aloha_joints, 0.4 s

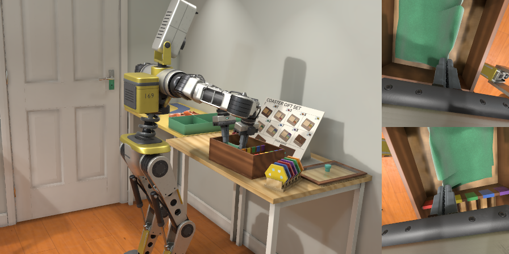R joints 57 81 -72 126 86 -74 -50, 319 -285 105, -1 19 -98, 100 5 0, 2. L joints 79 -7 -95 92 77 -74 13, 313 -163 105, 1 -22 -98, -100 -6 1, 2. Torso joints 433. Base. Camera -922 -1793 686, 52 82 -25, 85 -53 4
[1.380, -0.114, -1.660, 1.602, 1.337, -1.296, 0.230, 0.02, 1.000, 1.416, -1.258, 2.205, 1.499, -1.290, -0.865, 0.02, 0.433, 0.000, 0.000, 0.000]

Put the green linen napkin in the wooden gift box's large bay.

[1.324, -0.134, -1.721, 1.636, 1.265, -1.267, 0.305, 0.08, 0.916, 1.466, -1.312, 2.259, 1.413, -1.180, -0.849, 0.07, 0.434, 0.000, 0.000, 0.000]
